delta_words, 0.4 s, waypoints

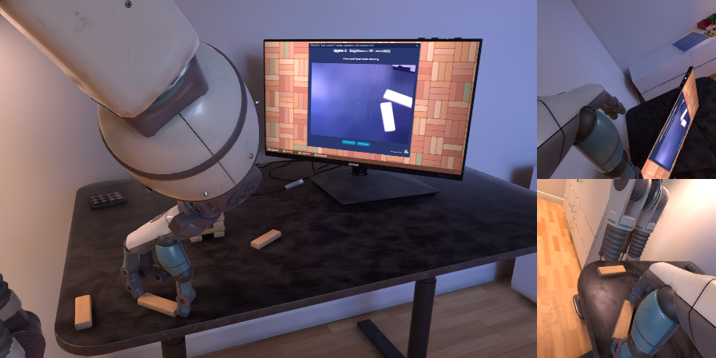R -179 405 597, -1 100 -1, -89 0 45, 47, tips 21 13 153, 21 106 155, 9 54 93. L 101 -175 1161, 0 100 0, -86 0 -50, 119, tips 21 14 152, 30 -130 154, 6 -130 154. Camera 424, 0 32 95, 100 1 0

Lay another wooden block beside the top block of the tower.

R up 7 away 1 close 16t501509499i502490500m500500495 L right 0t500500500i500500500m500500500
